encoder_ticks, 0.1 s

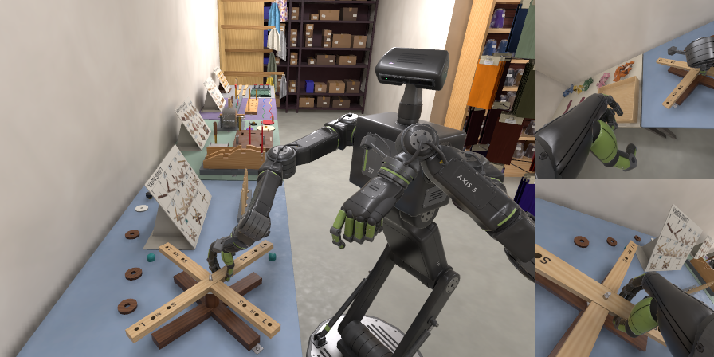R joints 81 -3 -98 45 -125 95 -56, 616 -69 110, 6 2 -100, 31 -95 0, 33, tips 16 23 124, 23 70 125, 7 70 126, -10 42 58, -21 41 53. L joints 80 59 -46 118 71 -102 48, 459 270 375, 0 0 -100, -100 0 0, 38, tips 15 -11 114, 15 -83 115, 6 -43 74, -10 -40 66, -21 -39 59. Torso joints 461. Base. Camera 897 676 772, -45 -79 -42, -87 49 1
2966,2017,938,2564,630,3133,1408,33,16,23,124,23,70,125,7,70,126,-10,42,58,-21,41,53,2961,2716,1529,3387,2850,889,2592,38,15,-11,114,15,-83,115,6,-43,74,-10,-40,66,-21,-39,59,461,0,0,2048

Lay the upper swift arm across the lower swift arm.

2965,2024,937,2580,628,3130,1414,18,16,27,123,23,67,125,7,68,125,-10,42,59,-21,41,54,2961,2716,1529,3387,2850,890,2592,38,15,-11,114,15,-83,115,6,-43,73,-10,-40,66,-21,-39,59,461,0,0,2048
